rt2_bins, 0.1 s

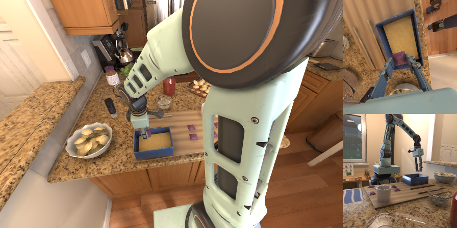R 417 182 1055, 20 -1 -98, -98 2 -20, 42. Base. Camera 1 122 1552, 72 -12 -68, -16 -99 0

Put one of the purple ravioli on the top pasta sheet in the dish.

0 130 134 124 128 127 129 181 128 128 128
